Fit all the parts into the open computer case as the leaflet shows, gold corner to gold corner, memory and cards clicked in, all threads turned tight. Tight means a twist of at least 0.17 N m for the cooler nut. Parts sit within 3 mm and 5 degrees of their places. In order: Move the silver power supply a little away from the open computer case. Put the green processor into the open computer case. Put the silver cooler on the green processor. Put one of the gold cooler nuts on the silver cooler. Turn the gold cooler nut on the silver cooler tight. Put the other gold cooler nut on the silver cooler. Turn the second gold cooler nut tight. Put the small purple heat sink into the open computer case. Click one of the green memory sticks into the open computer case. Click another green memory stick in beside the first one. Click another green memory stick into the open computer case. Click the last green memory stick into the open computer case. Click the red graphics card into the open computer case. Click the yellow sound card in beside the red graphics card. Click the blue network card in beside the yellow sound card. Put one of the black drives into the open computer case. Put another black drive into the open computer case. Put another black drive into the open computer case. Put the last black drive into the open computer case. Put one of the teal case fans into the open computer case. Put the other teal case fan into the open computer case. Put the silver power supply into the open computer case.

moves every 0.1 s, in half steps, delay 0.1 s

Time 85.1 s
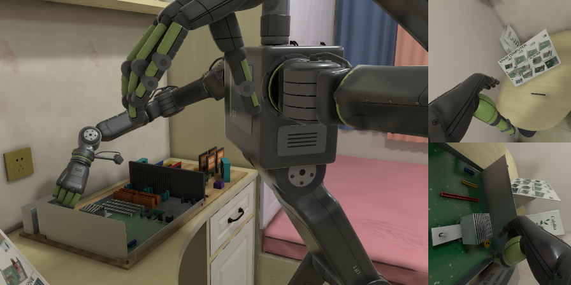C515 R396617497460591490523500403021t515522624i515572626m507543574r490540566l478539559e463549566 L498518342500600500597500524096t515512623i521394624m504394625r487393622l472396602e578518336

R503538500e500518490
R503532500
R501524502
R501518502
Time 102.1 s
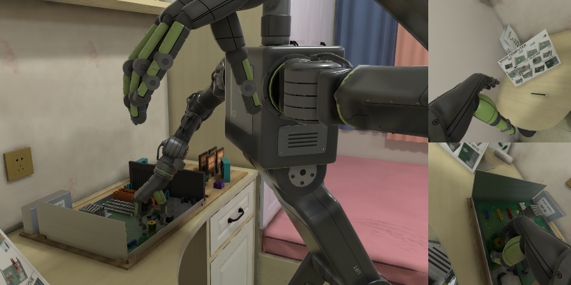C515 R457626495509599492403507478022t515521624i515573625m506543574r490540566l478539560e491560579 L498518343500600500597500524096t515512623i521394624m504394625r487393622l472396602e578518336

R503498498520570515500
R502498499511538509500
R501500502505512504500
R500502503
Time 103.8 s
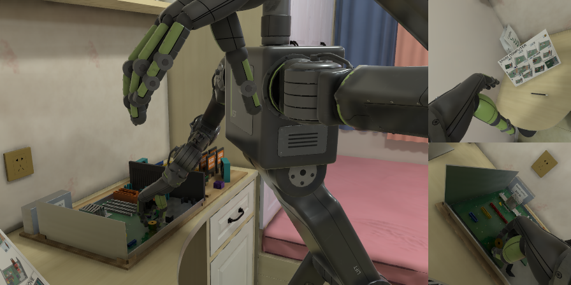C515 R457626495500600499401500512009t515530624i516565625m506543574r490540565l478539559e493574569 L498518342500600500597500524096t515512623i521394624m504394625r487393622l472396602e578518336

Rt502520493i503480493m500500497l501501497
R501496502t502520493i504480493m500500497r500500497l501500497
R497488500m500500497r500500497
R488468501500498500500i503480493m500500497l500500498
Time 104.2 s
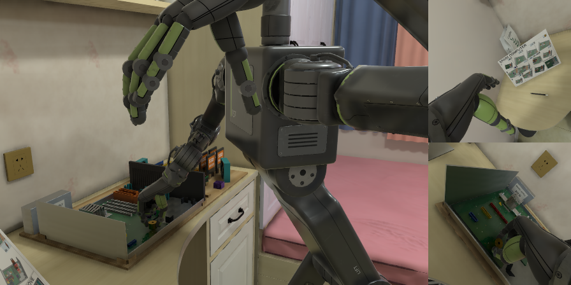C515 R457625495500600499401500512007t515531624i517564625m506543570r490540562l479539556e493574569 L498518342500600500597500524096t515512623i521394624m504394625r487393622l472396602e578518336

R466452497500496500500m500500497r500500497l500500498
R426450489499490498500
R391452485499486498500m500500497r500501497l500501498e438476485
R377454483499484498500e436474482
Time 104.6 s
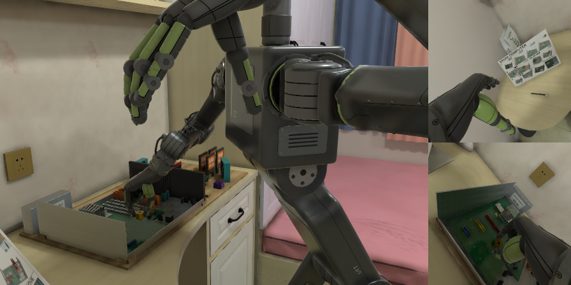C515 R445616493501600499400501506007t515531624i517564625m506543567r490540559l479540554e487572568 L498518342500600500597500524096t515512623i521394624m504394625r487393622l472396602e578518336

R374460482500484500500m500500497r500501498l500501498e439478477
R374472482498482501500
R385490484498484501500
R409518489498488501500m500501499r500501499l500501499
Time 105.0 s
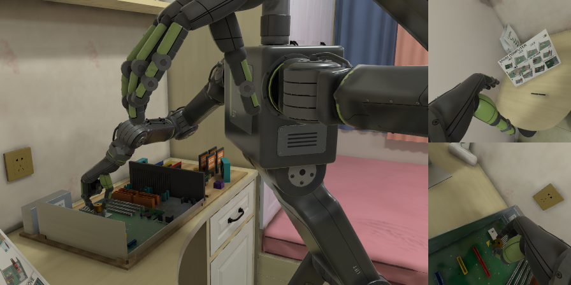C515 R417609489501600499400501493007t515531624i517564625m506543564r490541557l478541552e474567563 L498518342500600500597500524096t515512623i521394624m504394625r487393622l472396602e578518336

R439536494498492501500
R474536499
R496528501
hold
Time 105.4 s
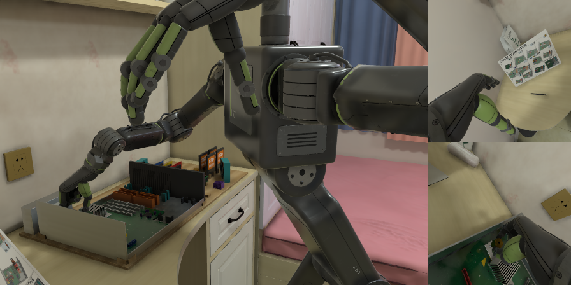C515 R406616488502600499401501488008t515531624i517564625m506544563r490542556l478542551e470569557 L498518342500600500597500524096t515512623i521394624m504394625r487393622l472396602e578518336

hold
hold
R501500502
hold
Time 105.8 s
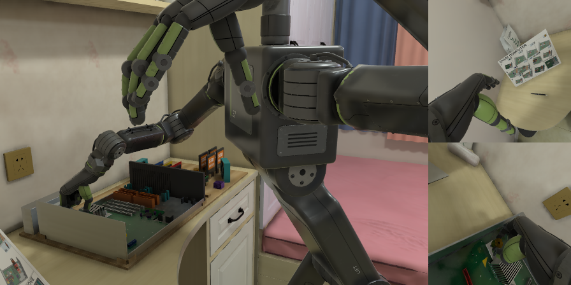C515 R406617488501600499401501488008t515531624i517564625m506544563r490542556l478542551e470569557 L498518342500600500597500524096t515512623i521394624m504394625r487393622l472396602e578518336

R501502502498500501500
R501504502500498503500t504519494r499501499
R502504503
R502506503
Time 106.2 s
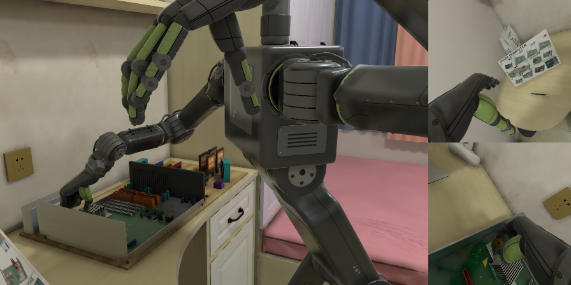C515 R406618488500600499401500488008t516531624i517564625m506544563r490543556l478542551e471570557 L498518342500600500597500524096t515512623i521394624m504394625r487393622l472396602e578518336

R501506502
R500508500
R501510502
R502512503500512500500
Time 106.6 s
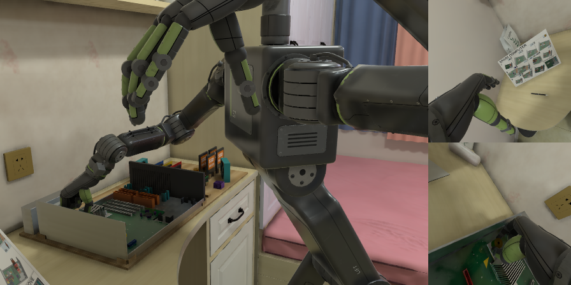C515 R406619488500600498401500487008t517531624i517563625m506544563r489543556l478542551e471570557 L498518342500600500597500524096t515512623i521394624m504394625r487393622l472396602e578518336

R501514504499536498500
R500516503499562498500
R500516503500588497500e487544421
R500514503500606497500e482542400
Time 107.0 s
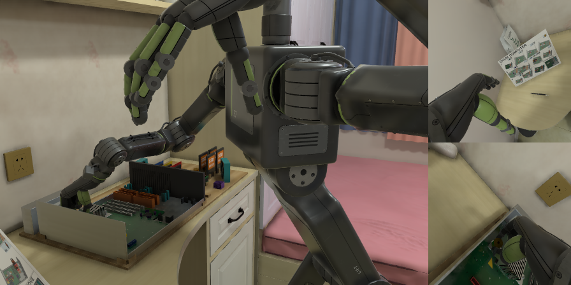C515 R406620487499600497402499521008t517531624i517563625m506544563r489543556l478542551e471575551 L498518342500600500597500524096t515512623i521394624m504394625r487393622l472396602e578518336

R501512504500612497500t500520493e483536387
R503512505502594496500e485522400
R505510504503552498500
R506510505
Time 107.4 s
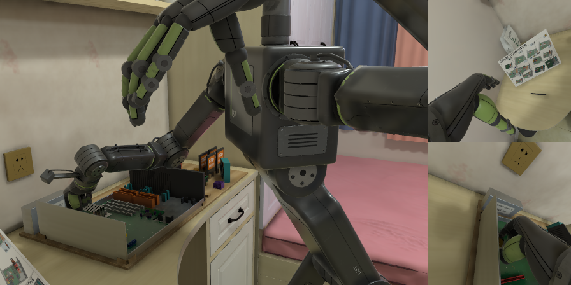C515 R405620487498600498440500580008t517531624i517563625m506544563r489543556l478542551e467582530 L498518342500600500597500524096t515512623i521394624m504394625r487393622l472396602e577518336

hold
hold
Rt501512496i501488496
Rt500502500i500498500
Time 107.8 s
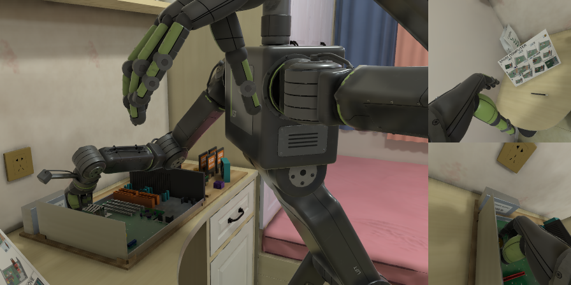C515 R405620487497600498442500582008t517531624i517563625m506544563r489543556l478542551e466582528 L498518342500600500597500524096t515512623i521394624m504394625r487393622l472396602e577518336

Rt500498500i500502500
R503510505t500497500i500504500
Rt500497500i500503500
hold
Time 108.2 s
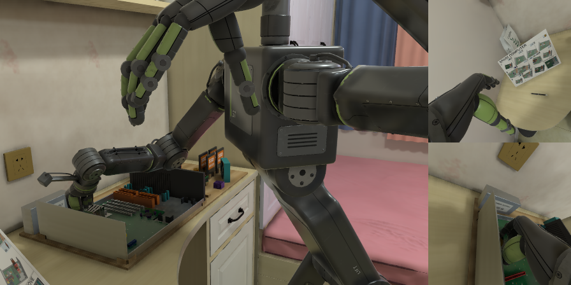C515 R405622487498600499443500582013t517528624i517566625m506544563r489543556l478542551e467582528 L498518342500600500597500524096t515512623i521394624m504394625r487393622l472396602e577518336

Rt500498500m500500502r500499501l500499501
Rt499498500i499501500m500499506r500499502l500500503
R501498502500492500500i499502500m500498507r500500505l500499504
R500500503500472497500m500499507r500499504l502497504
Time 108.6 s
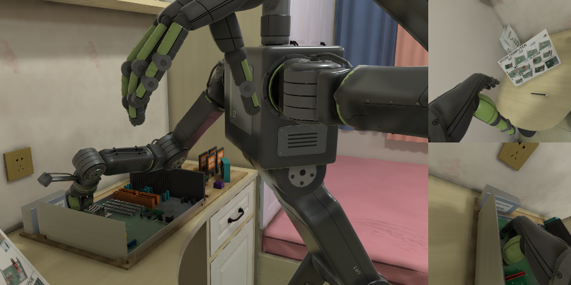C515 R405622487498600499441500580016t516525624i516568625m506543568r490542558l478541553e467582528 L498518342500600500597500524096t515512623i521394624m504394625r487393622l472396602e578518336

R501500504500454497500t499499500i499501500m500500505r500499507l501498505
R501498504500448500500l501500503
R504498502501452502500r500499504l500500503
R509500499500462500500m500501502r500500502
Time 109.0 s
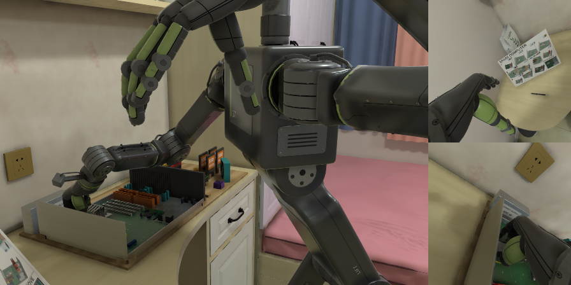C515 R405622488499600500416500554017t515524624i515569625m506543573r490540565l478540558e469580538 L498518342500600500597500524096t515512623i521394624m504394625r487393622l472396602e578518336

R514498502500476500500
R523498515500488500500
R517498527e512492533
R488500531e499488523
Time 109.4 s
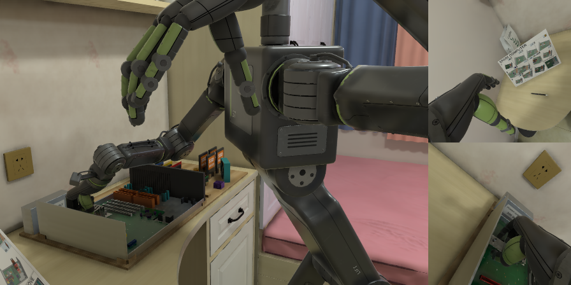C515 R409622489500600500410500544017t515524624i515569625m506544574r490540566l478539559e471580543 L498518342500600500597500524096t515512623i521394624m504394625r487393622l472396602e578518336

R462498512e485490496
R457498471e474498460
R476498446e476504446
R512498455e493510466
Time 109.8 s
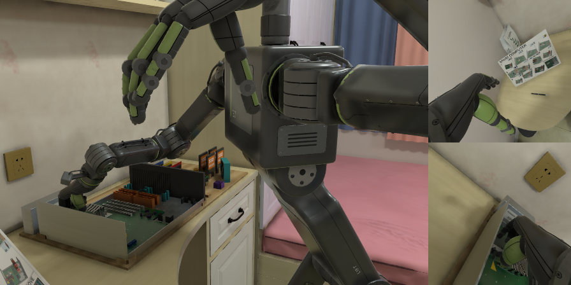C515 R402622487500600500410500544017t515524624i515569625m506544574r490540566l478539559e468578542 L498518343500600500597500524096t515512623i521394624m504394625r487393622l472396602e578518336

R538498488e511510502
R545500532
R526498557
R489498550
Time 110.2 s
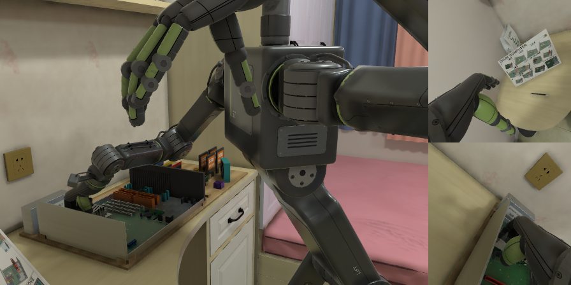C515 R409622488500600500410500544017t515524624i515569625m506544574r490540566l478539559e470580542 L498518342500600501597500524096t515512623i521394624m504394625r487393622l472396602e578518336

R463500517
R459500470
R476498446
R511496453
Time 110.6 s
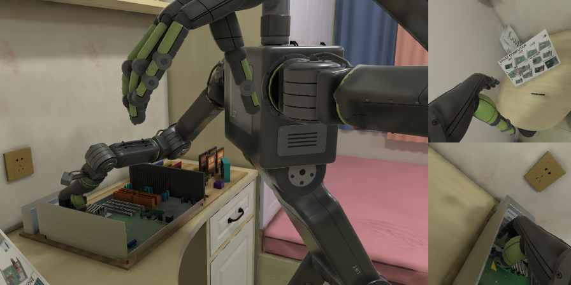C515 R402622487500600500410500544017t515524624i515569625m506544574r490540566l478539559e468578542 L498518342500600500597500524096t515512623i521394624m504394625r487393622l472396602e578518336

R538498488
R545498532498500501500e523500543
R526498557
R489500550
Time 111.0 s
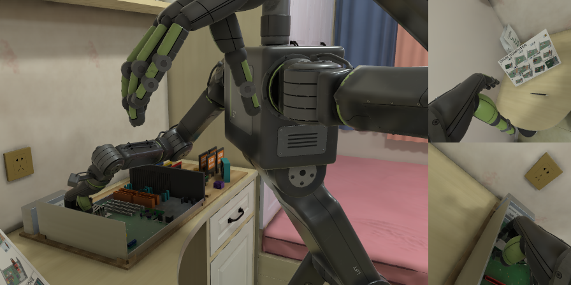C515 R409622489499600499410499544017t515524624i515569625m506544574r490540566l478539559e471579545 L498518342500600500597500524096t515512623i521394624m504394625r487393622l472396602e578518336

R464500518
R459498470
R475498444
R511498453
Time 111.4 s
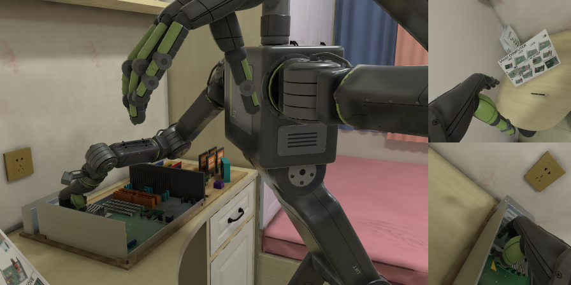C515 R402622487500600499410500544017t515524624i515569625m506544574r490540566l478539559e469578542 L498518342500600500597500524096t515512623i521394624m504394625r487393622l472396602e578518336

R538498488
R545498532
R528498559e521490556
R489500550
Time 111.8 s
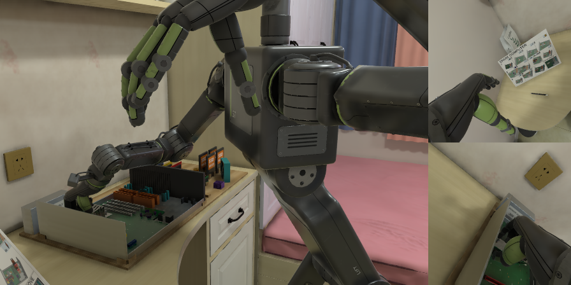C515 R409622489499600499410499544017t515524624i515569625m506544574r490540566l478539559e471579545 L498518342500600500597500524096t515512623i521394624m504394625r487393622l472396602e577518336

R463500517
R459498470
R476498446
R511498453
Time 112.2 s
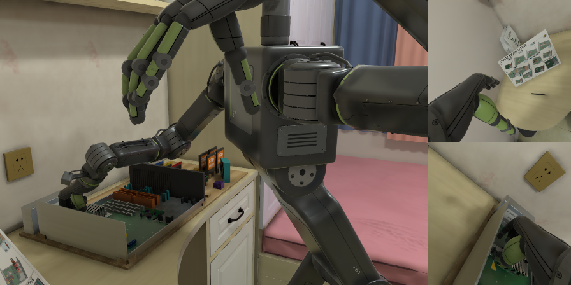C515 R402622486500600499410500544017t515524624i515569625m506544574r490540566l478539559e467579539 L498518342500600500597500524096t515512623i521394624m504394625r487393622l472396602e578518336

R538498488
R545498532
R526498557
R489498550
